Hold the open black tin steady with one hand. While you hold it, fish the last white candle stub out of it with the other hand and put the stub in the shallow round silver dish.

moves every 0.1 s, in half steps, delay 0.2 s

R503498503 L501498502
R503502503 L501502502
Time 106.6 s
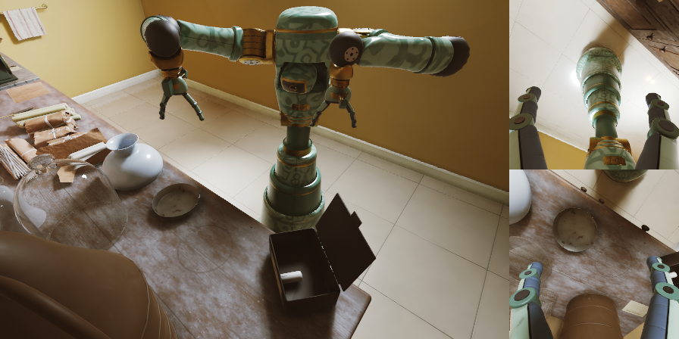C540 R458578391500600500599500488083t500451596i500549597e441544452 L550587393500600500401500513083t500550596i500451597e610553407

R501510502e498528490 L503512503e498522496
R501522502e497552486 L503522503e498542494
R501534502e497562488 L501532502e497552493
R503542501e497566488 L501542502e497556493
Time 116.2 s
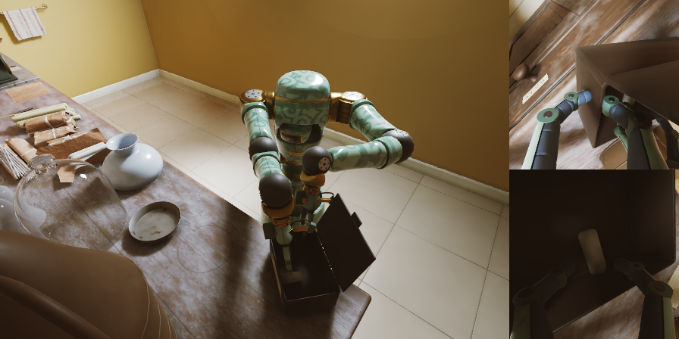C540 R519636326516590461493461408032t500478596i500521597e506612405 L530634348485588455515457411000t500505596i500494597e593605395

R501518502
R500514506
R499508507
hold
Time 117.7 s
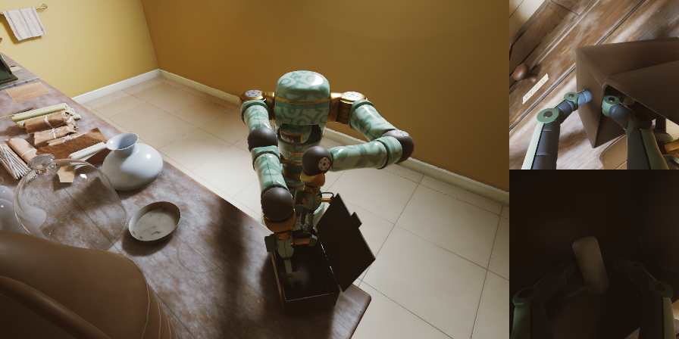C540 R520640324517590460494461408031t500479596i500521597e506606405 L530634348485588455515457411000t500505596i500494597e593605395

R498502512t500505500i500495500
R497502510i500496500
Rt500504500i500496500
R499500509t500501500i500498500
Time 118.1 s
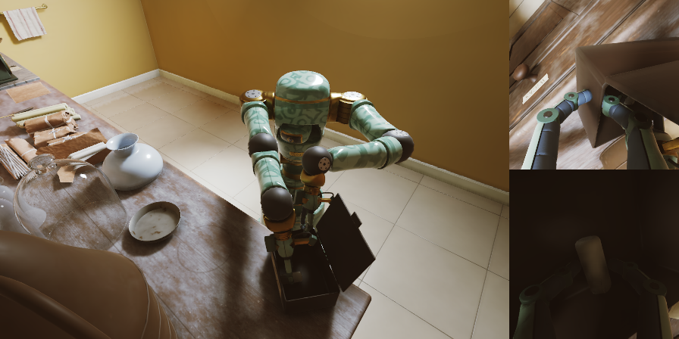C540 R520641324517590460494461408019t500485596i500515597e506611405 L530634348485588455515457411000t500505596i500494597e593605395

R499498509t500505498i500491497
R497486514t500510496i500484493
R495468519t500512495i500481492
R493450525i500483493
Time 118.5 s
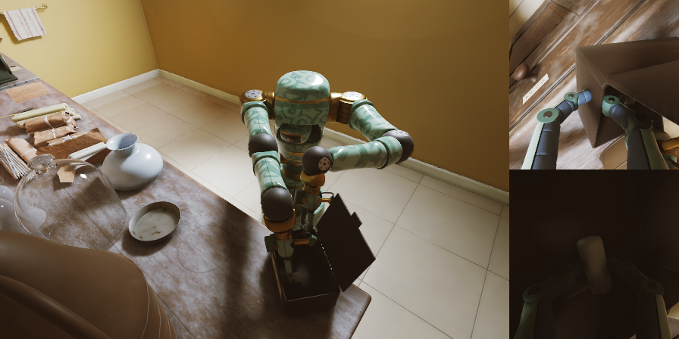C540 R520640325517590460494461408016t500487596i500513596e506613405 L530634348485588455515457411000t500505596i500494597e593605395

R492438529t500513495
R491434530
R486434529502502499500
R472448531504504498500
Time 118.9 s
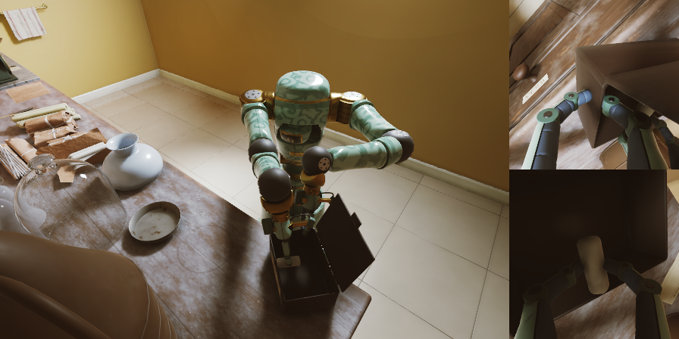C540 R518627330517590460494461408014t500487596i500512596e506615405 L530634348485588455515457411000t500505596i500494597e593605395

R452468535506508498500
R429488538509512496500
R414500538511516495500
R415502535509516496500e446516500
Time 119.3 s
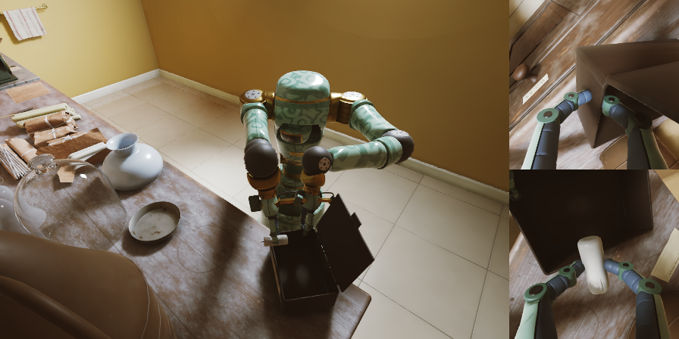C540 R508620336516592463488465407014t500488596i500512596e501617404 L530634348485588455515457411000t500505596i500494597e593605395

R425500533510514498500e411508510
R425502533512512497500e391496519
R414508538513514495500e394492526
R409506542513516495500e407490532
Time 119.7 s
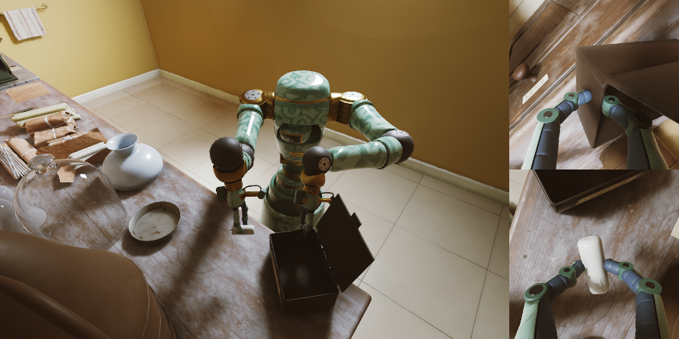C540 R490621343514594469477473407014t500488596i500512596e483619407 L530634348485588455515457411000t500505596i500494597e593605395

R407506542513518495500e419486533
R406504541511518495500e432486534
R406504541511516495500e443480530
R408504540513516495500e452476531
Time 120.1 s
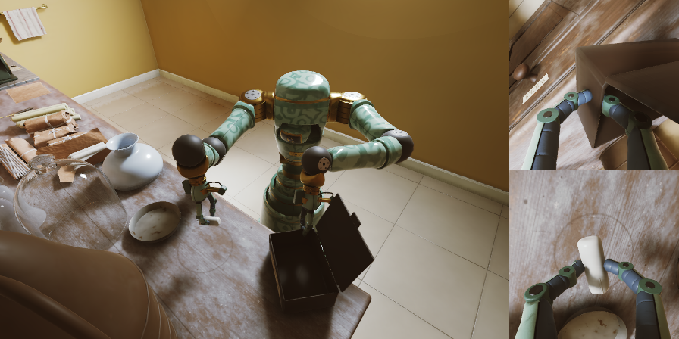C540 R469623352514596477463483409014t500488596i500512596e464617414 L529634348485588455515457411000t500505596i500494597e593605395

R408504540514516497500e460472529
R410504539514518497500
R419506535513520495500
R432512530511518495500
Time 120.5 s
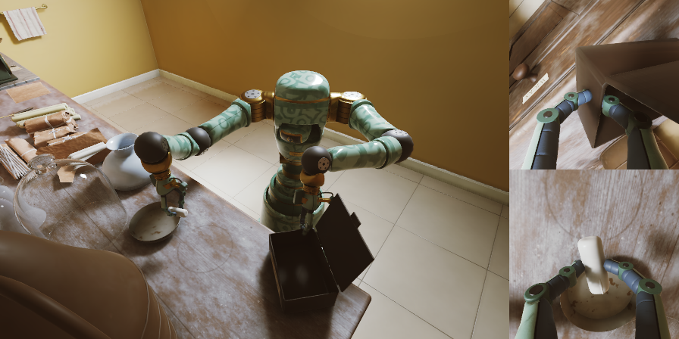C540 R447624360515598485451494413014t500488596i500512596e454612421 L529634348485588455515457411000t500505596i500494597e593605395

R448524526508508499500
R463530520503502501500
R483528511
R499520507
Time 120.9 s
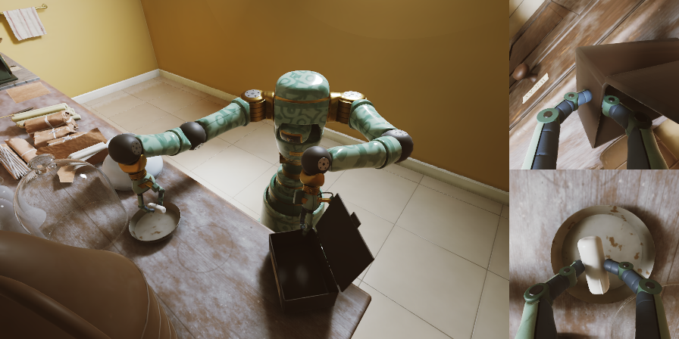C540 R435629365516598489444500417014t500488596i500512596e451611424 L529634348485588455515457411000t500505596i500494597e593605395

R504508505
R503502503
hold
hold
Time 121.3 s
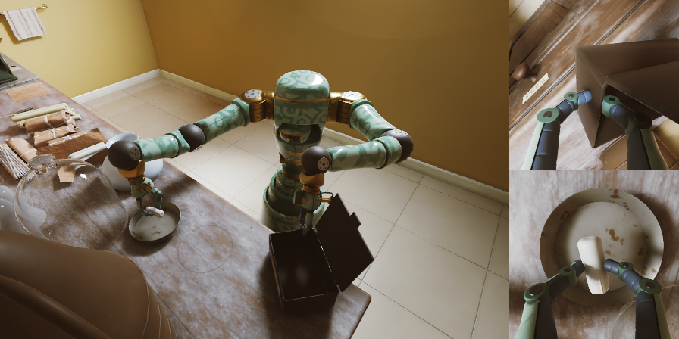C540 R434632366516598489444500417014t500488596i500512596e450613425 L529634348485588455515457411000t500505596i500494597e593605395

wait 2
R508498503
hold
R505498502
hold
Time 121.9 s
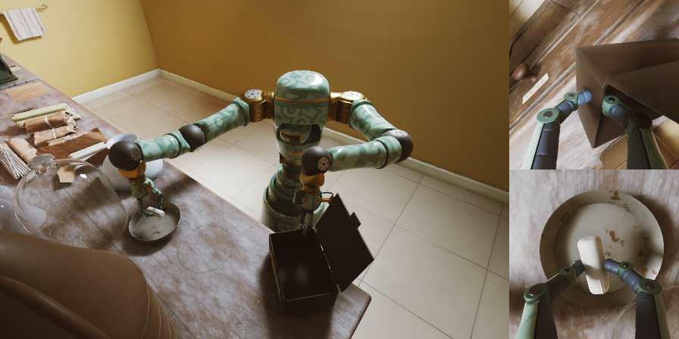C540 R434632366516598489444500417014t500488596i500512596e450614425 L529634348485588455515457411000t500505596i500494597e593605395

hold
hold
R503510503
R503524503
R503530503
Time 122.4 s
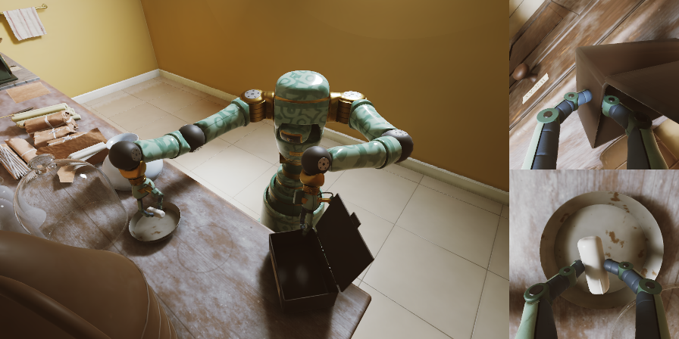C540 R434632366516598489444500417014t500488596i500512596e451614425 L529634348485588455515457411000t500505596i500494597e593605395

R503530503
R503524503
R503516503
R503506503
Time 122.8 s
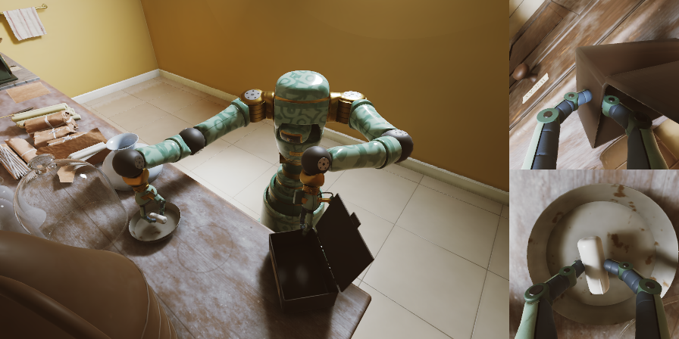C540 R434639365516598489444500417014t500488596i500512596e450619426 L529634348485588455515457411000t500505596i500494597e593605395

hold
R503500503
hold
Rt500509496i500488496
Rt500503499i500496499
R503498503t500499500i500501500
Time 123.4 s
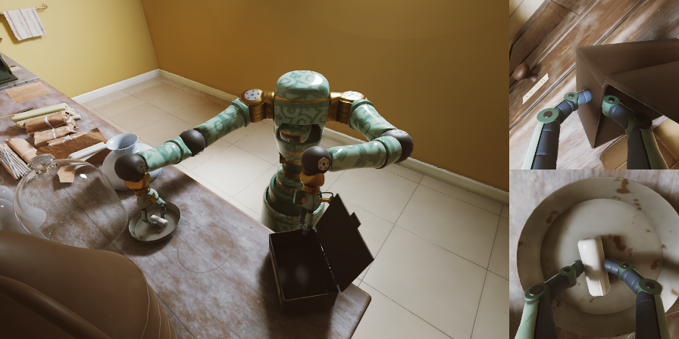C540 R434641365516598489444500417014t500488596i500512596e450619426 L529634348485588455515457411000t500505596i500494597e593605395

R503496503t500497500i500503500
R503494503t500495500i500504500
R503486503t500486500i500513500
R504476505t500489500i500511500
